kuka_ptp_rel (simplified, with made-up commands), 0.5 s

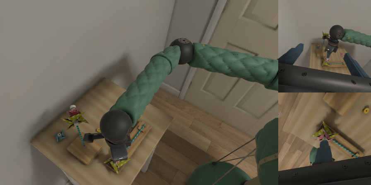R joints 88 4 -82 86 -93 98 47, 727 244 115, 0 0 -100, 58 -82 0, 0. L joints 23 37 32 144 -108 88 8, 549 407 342, 88 -43 -19, -44 -90 -1, 110. Torso joints 547. Camera 623 473 782, 14 -61 -78, -94 -32 8

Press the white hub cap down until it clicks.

R: PTP_REL {A1 -0.52, A2 0.04, A3 -0.43, A4 0.04, A5 -0.45, A6 -0.48, A7 -0.03}
L: PTP_REL {A1 -0.01, A2 -0.01, A3 -0.06, A4 -0.09, A5 -0.05, A6 -0.03, A7 -0.05}
